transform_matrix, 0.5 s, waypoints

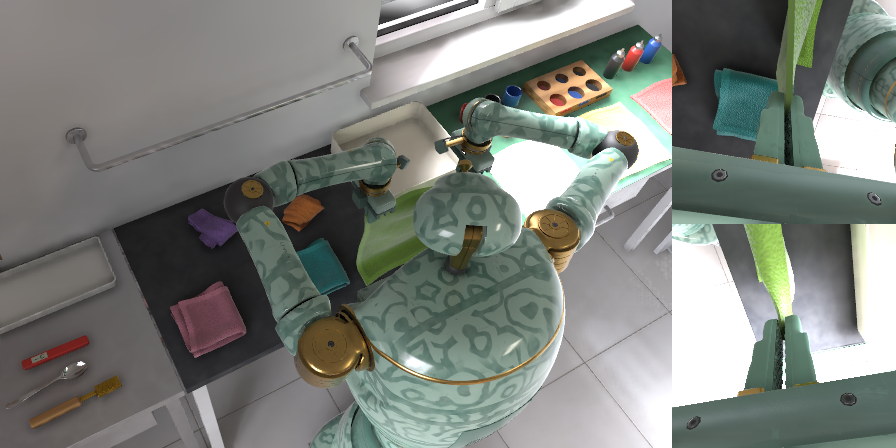R 374 -316 225, 0 3 -100, 100 -1 0, 5. L 375 -59 227, -1 -5 -100, -100 2 1, 3. Base. Camera -288 493 1451, 46 -32 -83, -49 -87 6
right matrix: 0.014 1.000 -0.003 0.374 0.999 -0.014 0.030 -0.316 0.030 -0.003 -1.000 0.225; gripper: 0.005
left matrix: -0.016 -1.000 -0.007 0.375 -0.999 0.016 -0.047 -0.059 0.047 0.007 -0.999 0.227; gripper: 0.003
base: 0.000 0.000 0.000

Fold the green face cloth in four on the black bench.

right matrix: 0.014 1.000 -0.003 0.415 0.999 -0.014 0.031 -0.316 0.031 -0.003 -1.000 0.190; gripper: 0.007
left matrix: -0.016 -1.000 -0.005 0.416 -0.999 0.016 -0.047 -0.060 0.048 0.005 -0.999 0.192; gripper: 0.000
